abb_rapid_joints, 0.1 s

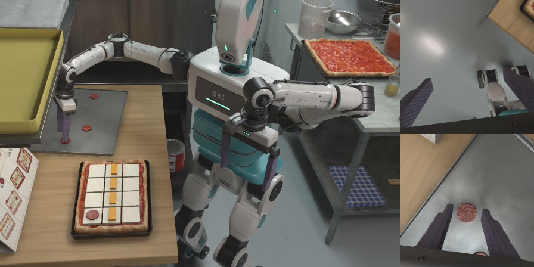R joints 76 84 -75 98 84 -84 34, 430 -514 44, 13 -5 -99, -35 -94 0, 52. L joints -25 135 49 95 131 -98 36, 406 287 303, 0 0 -100, 0 -100 0, 128. Torso joints 328. Base. Camera 1241 739 1114, -65 -48 -59, -63 77 7
T_ROB_R: MoveAbsJ [76.0,84.5,-75.4,97.5,84.3,-84.1,33.5], vmax, fine, tool0;
T_ROB_R: g_MoveTo 51.6;
T_ROB_L: MoveAbsJ [-25.1,135.1,48.5,94.6,131.4,-98.3,36.4], vmax, fine, tool0;
T_ROB_L: g_MoveTo 128.0;
Set_torso [327.8];
Set_base [0.0,0.0,0.0];

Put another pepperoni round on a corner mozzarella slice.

T_ROB_R: MoveAbsJ [75.2,84.4,-75.7,97.6,84.0,-83.0,33.8], vmax, fine, tool0;
T_ROB_R: g_MoveTo 48.6;
